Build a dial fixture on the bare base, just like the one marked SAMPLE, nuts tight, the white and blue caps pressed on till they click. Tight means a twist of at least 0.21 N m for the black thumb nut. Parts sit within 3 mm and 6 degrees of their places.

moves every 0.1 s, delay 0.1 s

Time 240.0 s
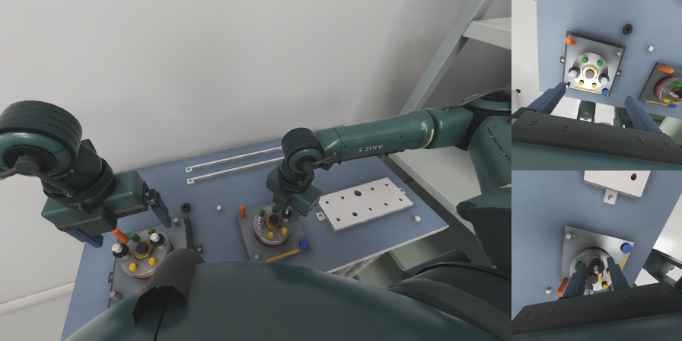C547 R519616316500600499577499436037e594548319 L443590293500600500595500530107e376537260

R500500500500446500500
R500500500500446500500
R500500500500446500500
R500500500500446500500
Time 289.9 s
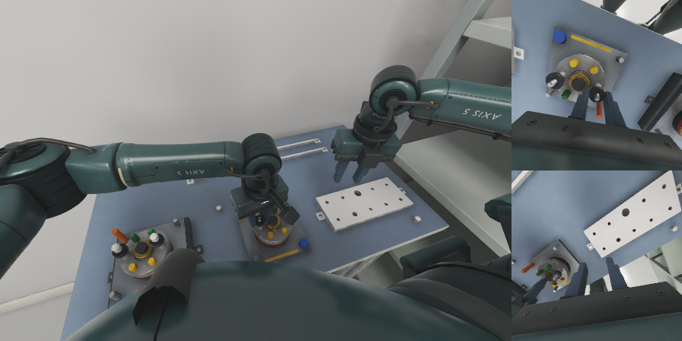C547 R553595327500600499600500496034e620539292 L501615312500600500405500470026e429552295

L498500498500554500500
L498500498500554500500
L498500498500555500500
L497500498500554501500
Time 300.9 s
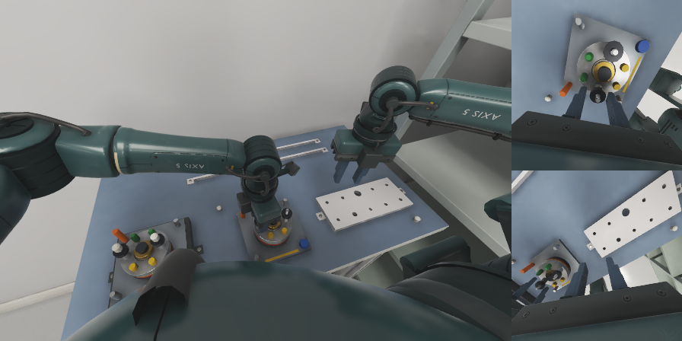C547 R553595327500600499600500496034e620539292 L501615312499600500541501409037e430543296

L500500500500446500500
L500500500500445500500
L500500500500446499500
L500500500500446499500
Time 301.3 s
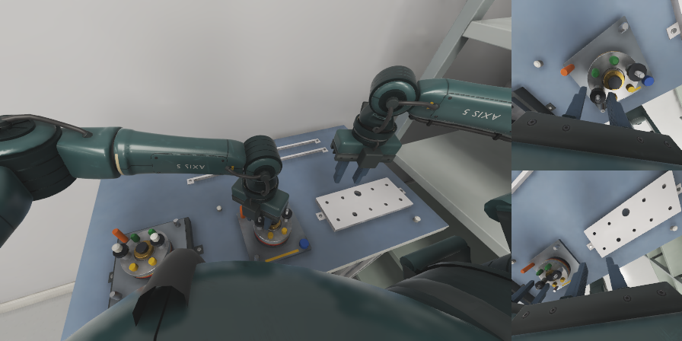C547 R553595327500600499600500496034e620539292 L501615312499600500591501458037e430544296

L500500499500446500500
L500500500499446500500
L500500500500446500500
L500500500500446500500
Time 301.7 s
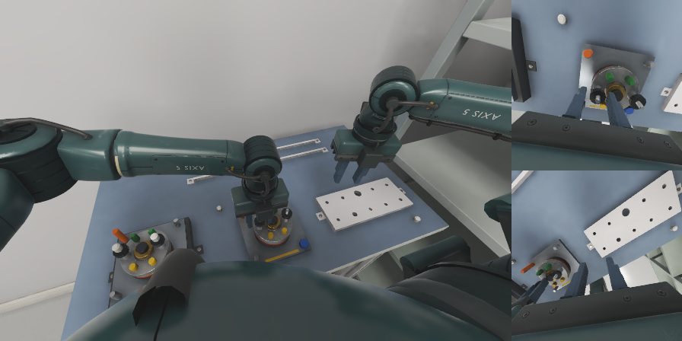C547 R553595327500600499600500496034e620539292 L501615312499600500594501534037e430545296

L500500500500446500500
L500500500500446500500
L499500500500446500500
L500500500500446500500
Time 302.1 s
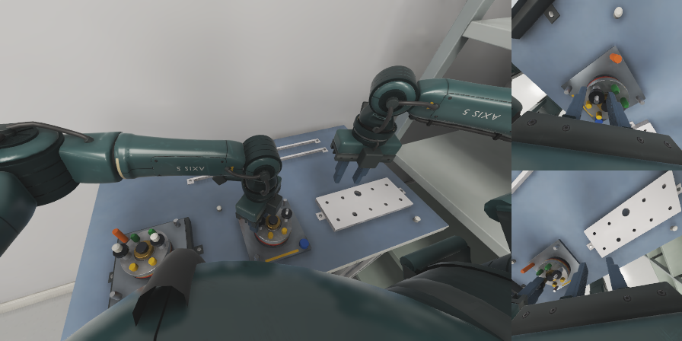C547 R553595327500600499600500496034e620539292 L501615312499600500544500590037e429546296

L500501500500447500500
L500500500500446500500
L500500500500446500500
L500500500500446500500
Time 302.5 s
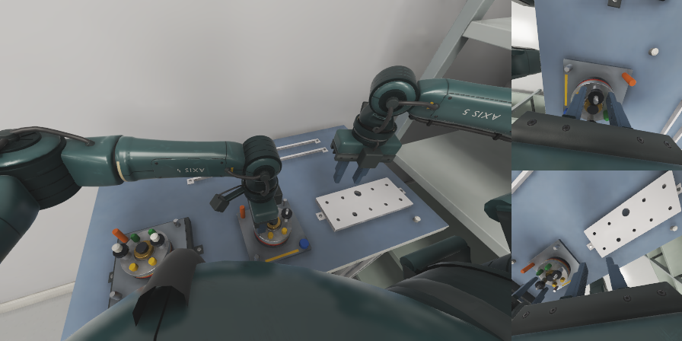C547 R553595327500600499600500496034e620539292 L501616312499600500467500595037e429548295

L500500500500446500500
L500500500500446500500
L500500500500446500500
L500500500500446500500
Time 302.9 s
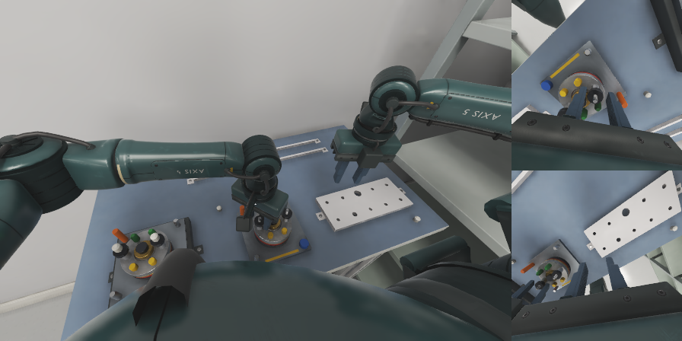C547 R553595327500600499600500496034e620539292 L501616312499600500410500545037e429550295

L500500500500447500500
L500500500500446500500
L500500500500446500500
L500500500500446500500
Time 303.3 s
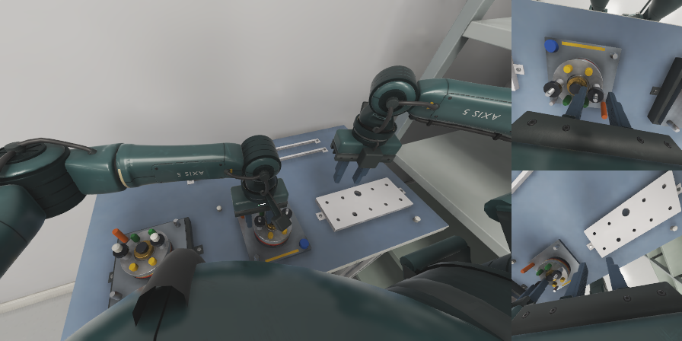C547 R553595327500600499600500496034e620539292 L501616312500600500405500469037e428553295

L500500500500447500500
L500500500500446500500e499504499
L500500500500446500500
L500500500500457500500
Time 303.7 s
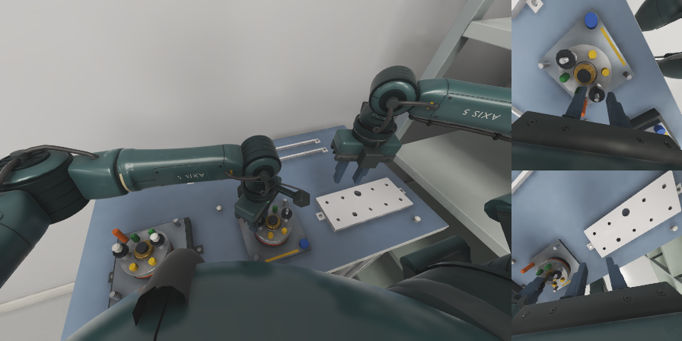C547 R553595327500600499600500496034e620539292 L501615312500600500453500411037e428555294

L500500500499478500500
hold
L500500500500500500500
L500500499500501500463
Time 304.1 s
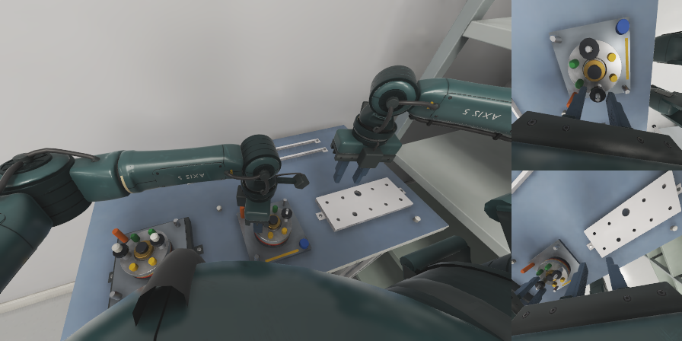C547 R553595327500600499600500496034e620539292 L501615312500600500491500400037e428556294

hold
L500500500
hold
hold
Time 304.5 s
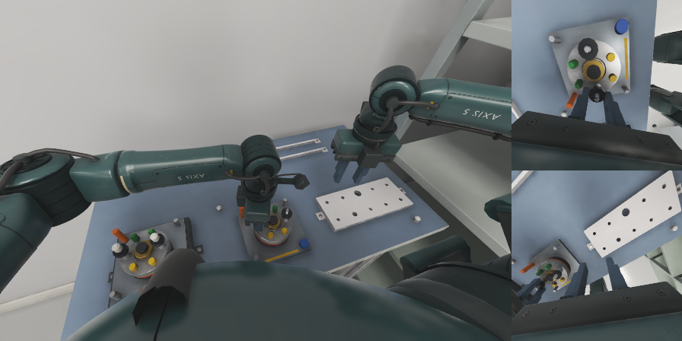C547 R553595327500600499600500496034e620539292 L501615312500600500490500400027e428556294

hold
L500500500500512500500
L500501500500532500500
L500501500500548500500
L500501500501553500500
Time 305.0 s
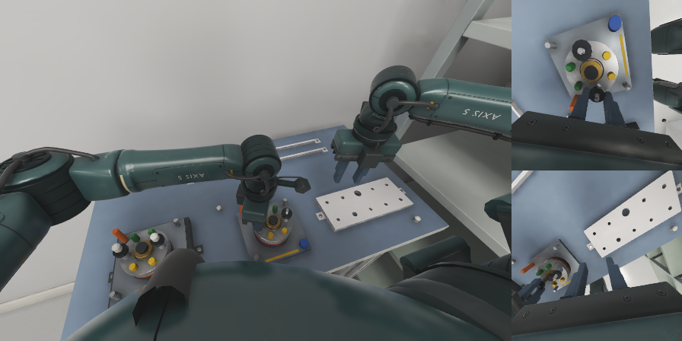C547 R553595327500600499600500496034e620539292 L501615312500600500471500404026e428555294

L500501499501554500500
L500501499500554500500
L500500499500555500500
L499500498500555500500
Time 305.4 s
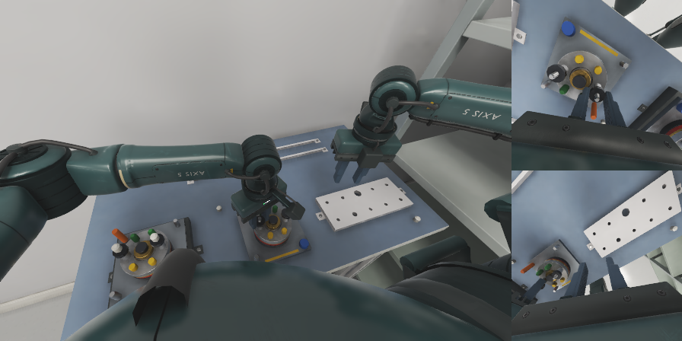C547 R553595327500600499600500496034e620539292 L501615312500600500413500451026e429553295

L499500498500554500500
L498500498500553500500
L498500498500554500500
L497500498500554500500
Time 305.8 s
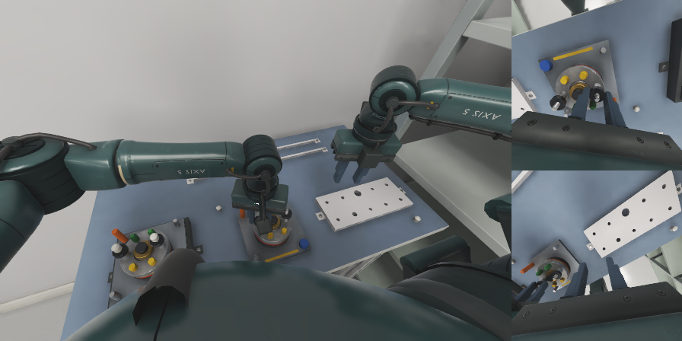C547 R553595327500600499600500496034e620539292 L501615312500600500404500527026e429550295

L497500498500555501500
L496501498500555501500
L496501499500554501500
L496500499500553501500
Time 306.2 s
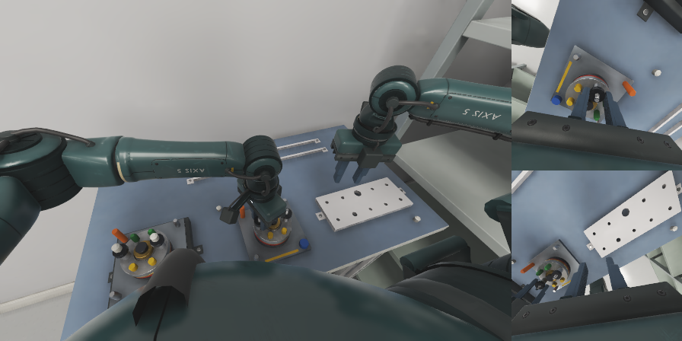C547 R553595327500600499600500496034e620539292 L502615312501600501451500587026e429548295

L496500500500553501500
L496500500500554501500
L496500501501554501500
L496500501501554501500
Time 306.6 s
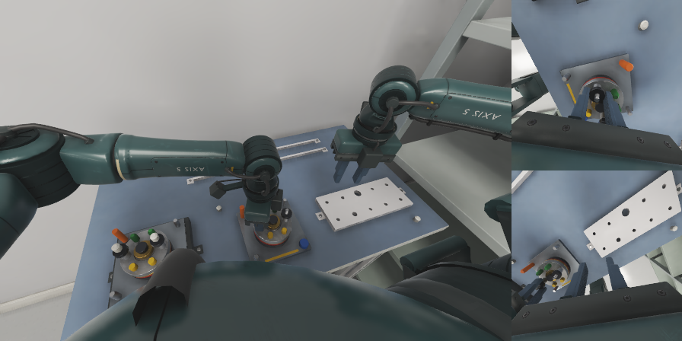C547 R553595327500600499600500496034e620539292 L502616312501600500525500597026e429547296

L496500501501554501500
L496500502501553501500
L496500502501554501500
L497500502502554501500
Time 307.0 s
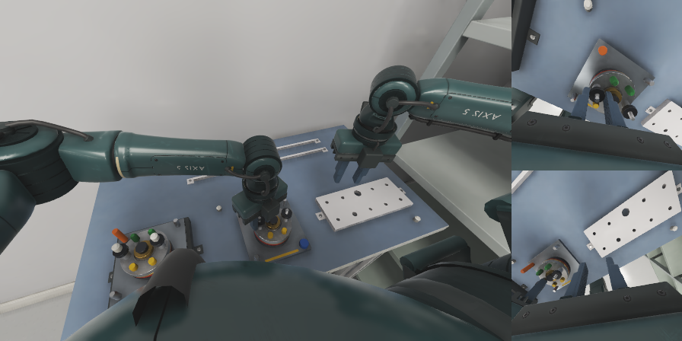C547 R553595327500600499600500496034e620539292 L501616311500600499586500551026e430545296

L497500502502554500500
L498500502501554500500
L498500502501554500500
L498500502501553500500
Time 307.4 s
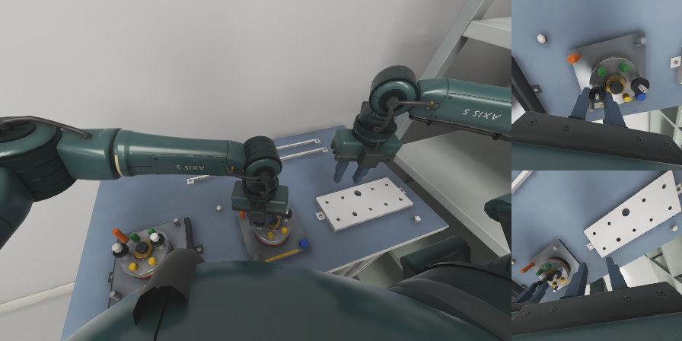C547 R553595327500600499600500496034e620539292 L501616312500600500597500475026e430544296

L499500502501554500500
L499500502500553500500
L499500502500542500500
L499500501501522500500
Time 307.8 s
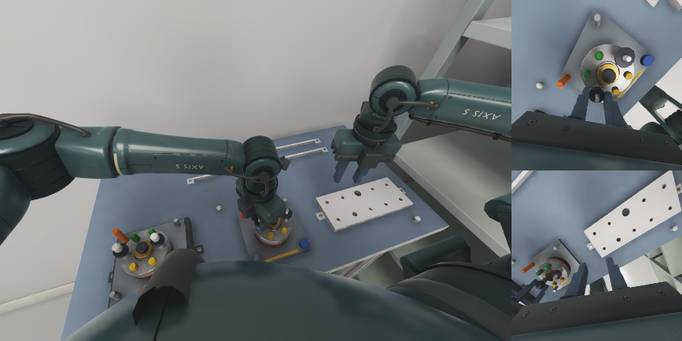C547 R553595327500600499600500496034e620539292 L501616312500600500553500415026e430543296

L499500501501507500500
hold
hold
L500500501500500501514
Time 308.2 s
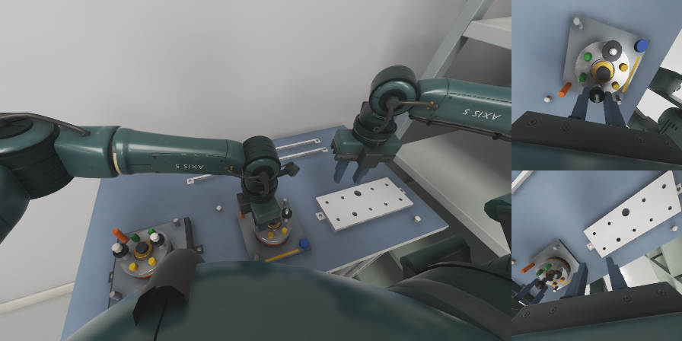C547 R553595327500600499600500496034e620539292 L501616312500600500535500407026e430543296

L500500501500500501511
hold
L500500500
L500500500500489500500
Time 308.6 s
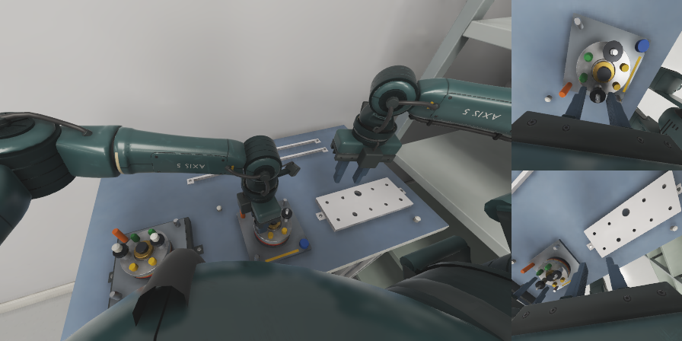C547 R553595327500600499600500496034e620539292 L501616312499600500535500406037e430543296

L500500500500468500500
L500500500500452500500
L500500500500446500500
L500500500500445500500
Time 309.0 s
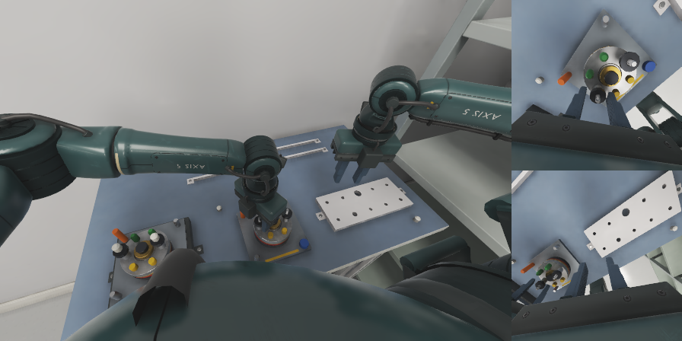C547 R553595327500600499600500496034e620539292 L501616312499600500575501434037e430543296

L500500500500446500500
L500500500500445500500
L500500500500445500500
L500500500500445500500
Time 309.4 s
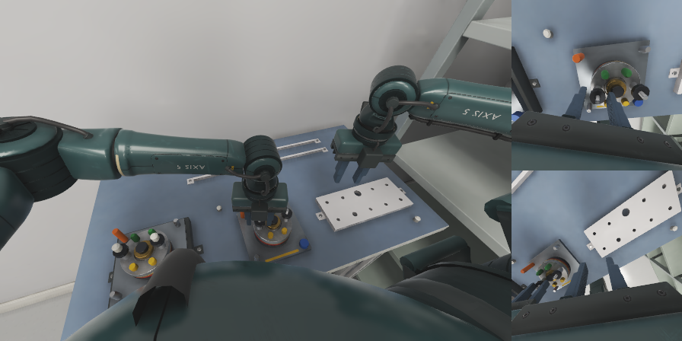C547 R553595327500600499600500496034e620539292 L501616312499600500600501507037e430544296

L500500500500446500500
L500500500500446500500
L500500500500446500500
L500500500500446500500
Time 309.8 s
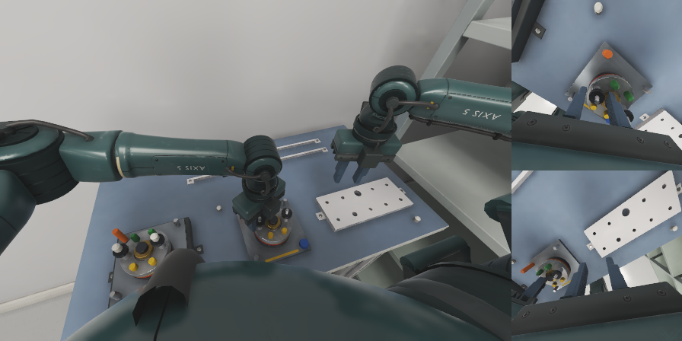C547 R553595327500600499600500496034e620539292 L501616312499600500566501575037e430545296

L500500500500446500500
L500500500500445500500
L500501500500445500500
L500501500500457500500
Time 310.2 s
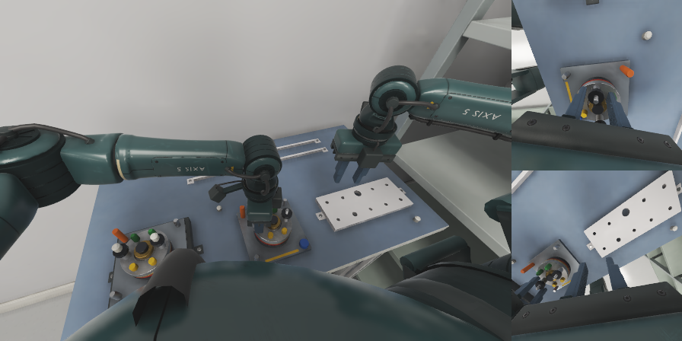C547 R553595327500600499600500496034e620539292 L501616312499600500494500600037e429547296

L500500500501478500500
L500499500501494500500
hold
L500500500500500500463
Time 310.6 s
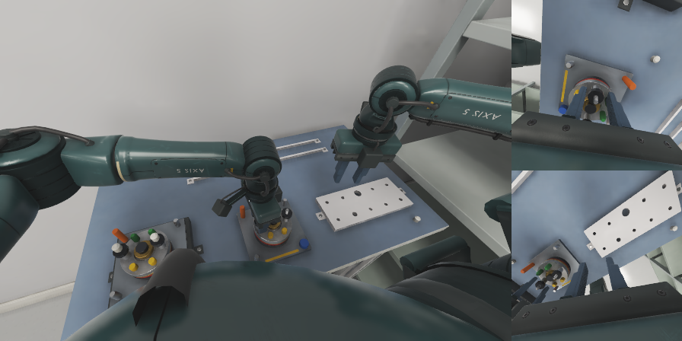C547 R553595327500600499600500496034e620539292 L501616312499600501465499594037e429548296

hold
hold
hold
L499500501
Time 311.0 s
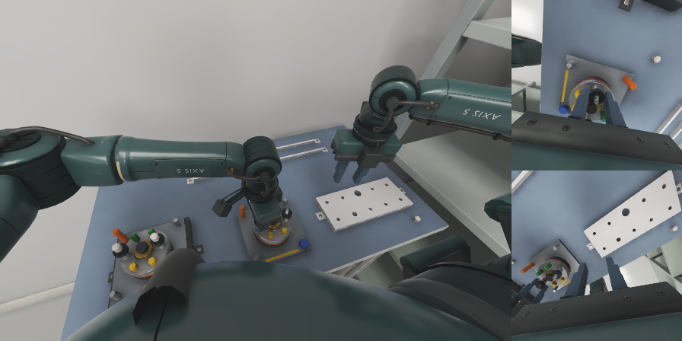C547 R553595327500600499600500496034e620539292 L501616312500600500465500594026e429548296

hold
L499500501500510500500
L499500501500528500500
L499500501500542500500
L499500501500548500500
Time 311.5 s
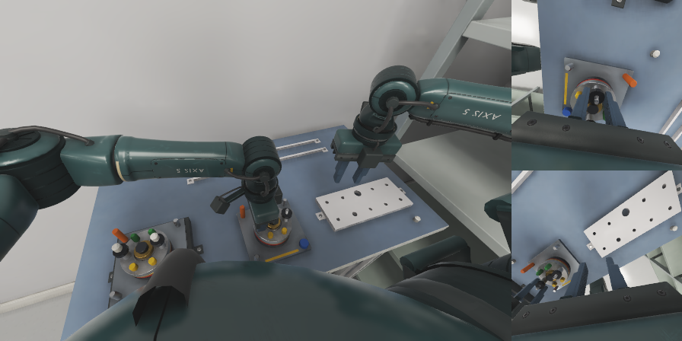C547 R553595327500600499600500496034e620539292 L501616312500600500480500598026e429547296

L500500501500549500500
L500500500500548500500
L500500500500537500500
L500500499500521500500
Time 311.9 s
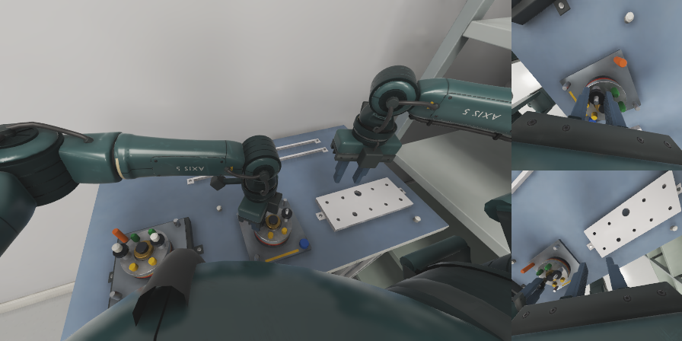C547 R553595327500600499600500496034e620539292 L501616312500600500545500589027e429546296

hold
hold
hold
hold
L500500499500522500500
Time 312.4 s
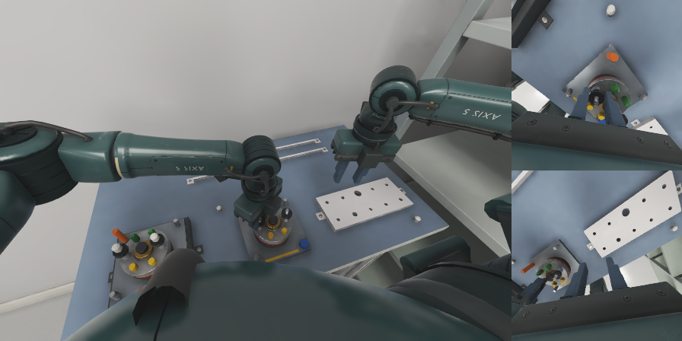C547 R553595327500600499600500496034e620539292 L501616312500600500560500580027e429546296

L500500499500544500500
L500500498500554500500
L500500498500551500500
L499500498500535501500
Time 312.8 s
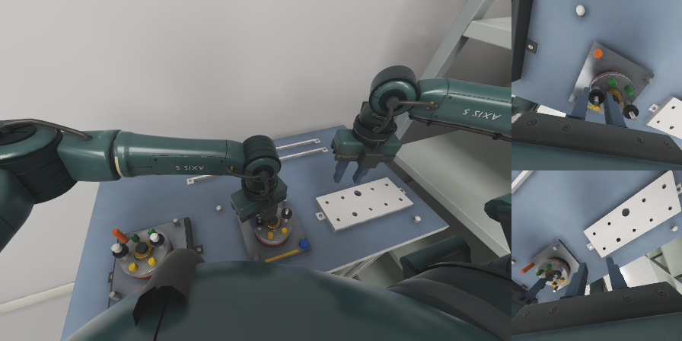C547 R553595327500600499600500496034e620539292 L501616312500600500590500543027e429545296

L499500499500515501500
hold
hold
hold
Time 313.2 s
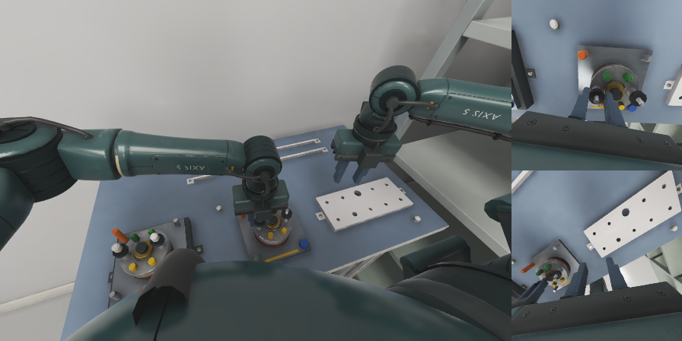C547 R553595327500600499600500496034e620539292 L501616312500600500599500514026e430544296

L498500499500500500515
L498500499500500500509
hold
hold
hold
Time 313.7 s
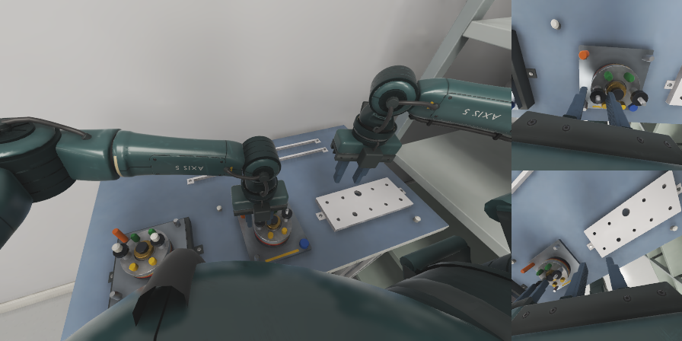C547 R553595327500600499600500496034e620539292 L501616312500600501599500514035e429544296

hold
L500487500
L498472501500500500493
L490464508500499500500
L479467515500497500500
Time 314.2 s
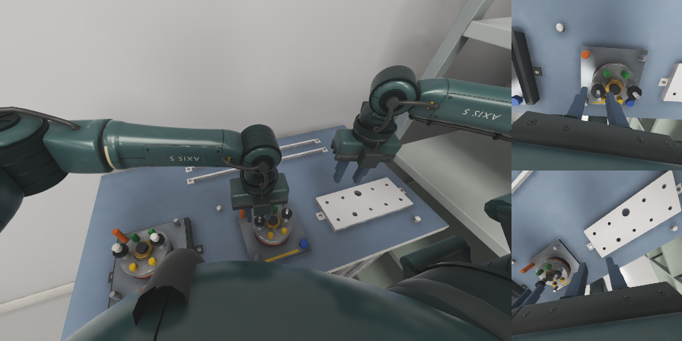C547 R553595327500600499600500496034e620539292 L500608312500600501599500514029e429541296

L467484522499494500500
L460504527499493500500
L457518529500493500500
L459523528500493500500
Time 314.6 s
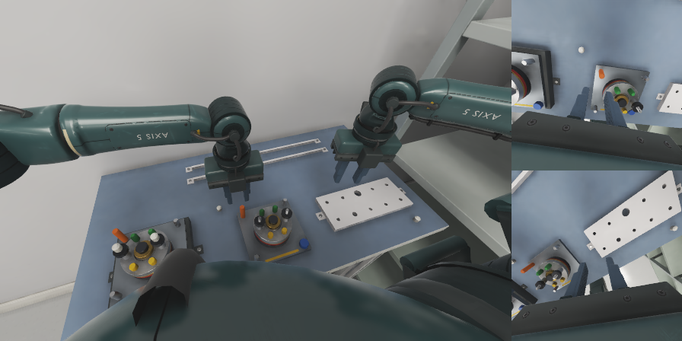C547 R553595327500600499600500496034e620539292 L486604322500600500598500522028e419538294

L465531524500494501500
L473538519500496501500
L484536512
L492528506501498500500
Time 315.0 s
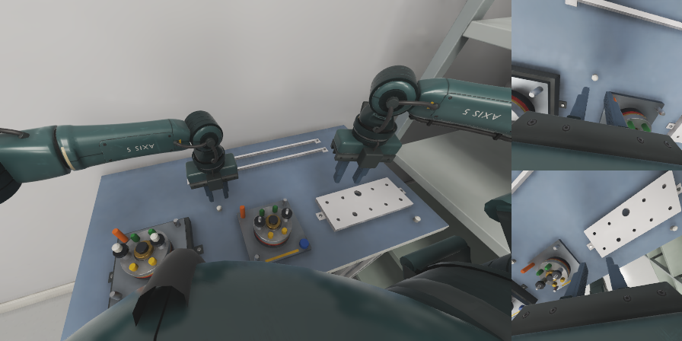C547 R553595327500600499600500496034e620539292 L473617331499600499596501529028e413544291

L497519502501499500500
L499513500
L500506500
hold
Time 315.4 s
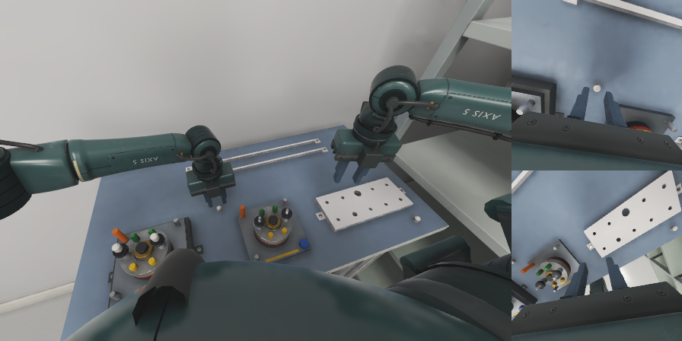C547 R553595327500600499600500496034e620539292 L471625332499600500595501530028e413549291

hold
L500500500
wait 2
L500509500
L500518500
L500522500
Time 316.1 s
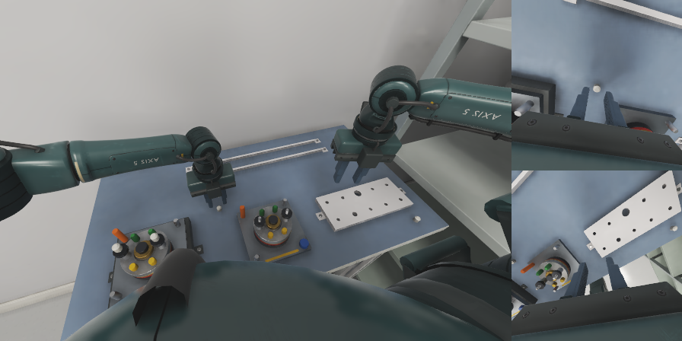C547 R553595327500600499600500496034e620539292 L471626332500600500595500530028e413550291

L500518500
L501510500
L500503500
hold
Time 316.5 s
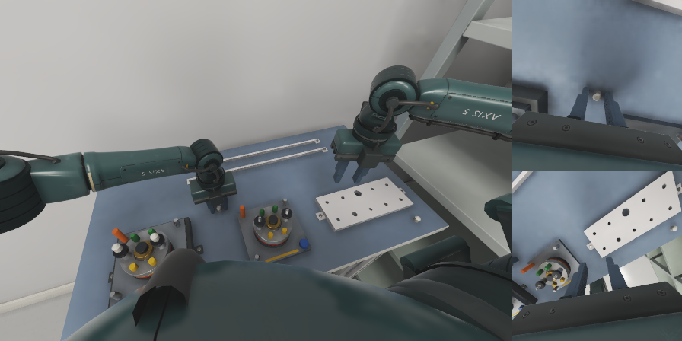C547 R553595327500600499600500496034e620539292 L472634332499600500595500530028e415554290

L500500500500500500472
hold
hold
L500500500
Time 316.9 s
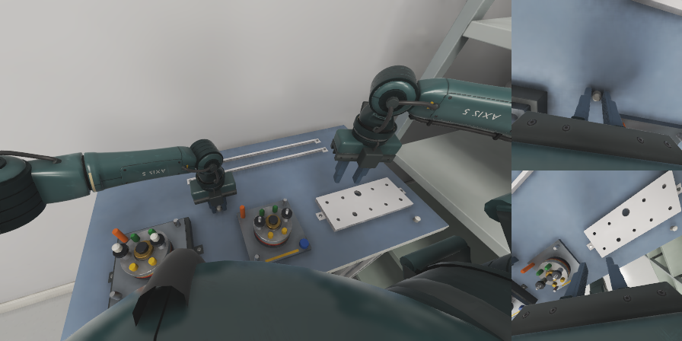C547 R553595327500600499600500496034e620539292 L471634332499600500595500530016e415554290

hold
hold
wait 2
L501489499
L503476498
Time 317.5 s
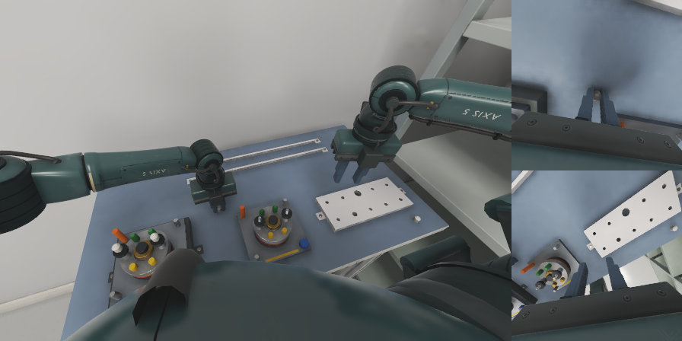C547 R553595327500600499600500496034e620539292 L471633332499600500595500530014e415554290

L509465494
L517462489
L526465483
L532470478
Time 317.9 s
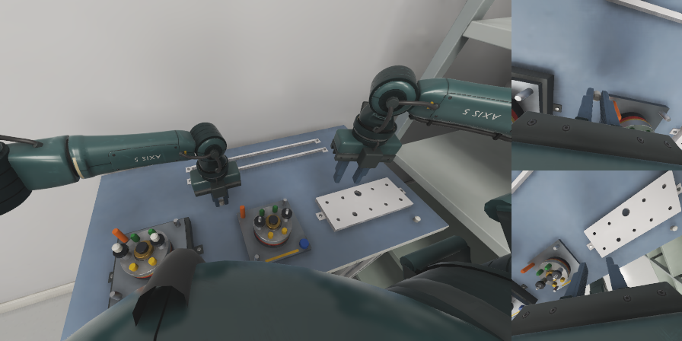C547 R553595327500600499600500496034e620539292 L476619329500600501595500530014e414548291

L536475475
L536478475
L535480476
L532482479
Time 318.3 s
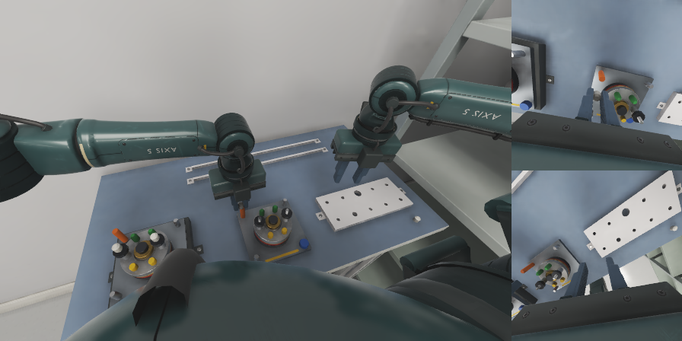C547 R553595327500600499600500496034e620539292 L491609319499600501595500530014e421542294

L525489483
L517496488
L509503494
L504506498
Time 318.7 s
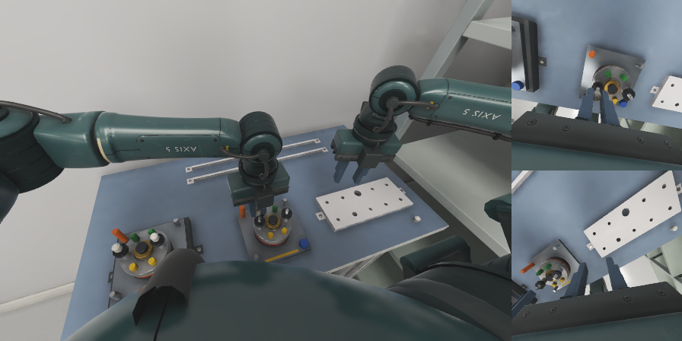C547 R553595327500600499600500496034e620539292 L500605312499600500595501530014e428540296

L501505500
L500502500
hold
hold
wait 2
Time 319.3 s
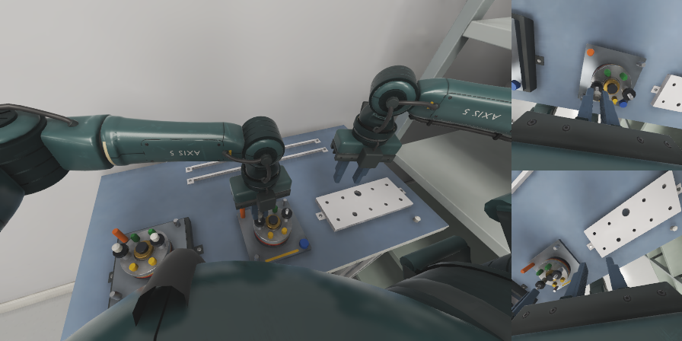C547 R553595327500600499600500496034e620539292 L501607312499600500595500530014e429541296

hold
L500503500
L500507499
L501508499
L501508500
L500508501
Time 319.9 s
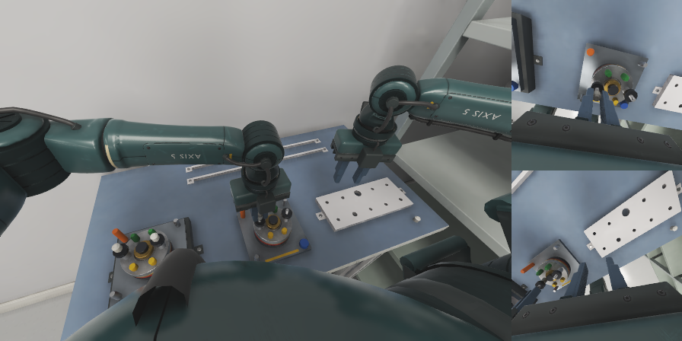C547 R553595327500600499600500496034e620539292 L501609312500600500595500530014e429542296

L499508500
L500507500
L500507500
hold
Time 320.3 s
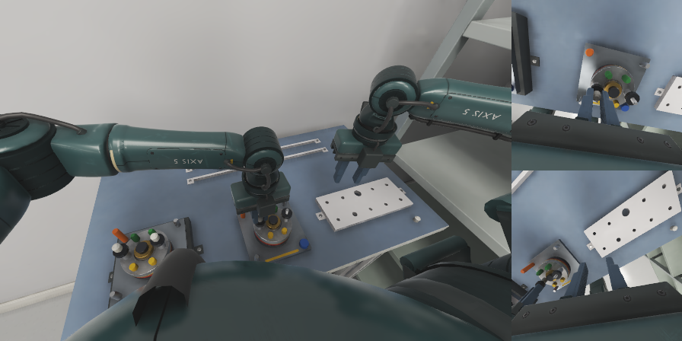C547 R553595327500600499600500496034e620539292 L501611312499600501595500530014e430543296

hold
hold
L500503499
L500499499
hold
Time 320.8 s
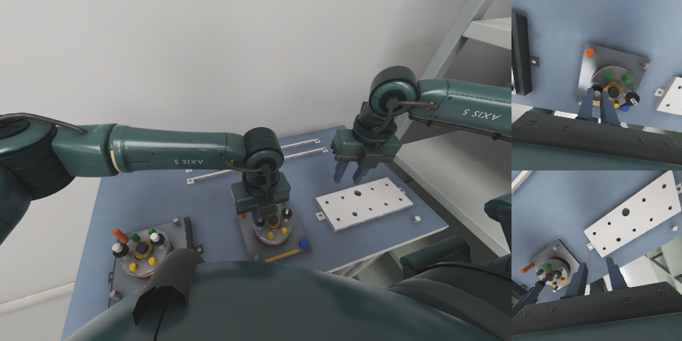C547 R553595327500600499600500496034e620539292 L501611312499600501595500530014e430543296

hold
hold
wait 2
L500498499500500500514
L500498499500500500508
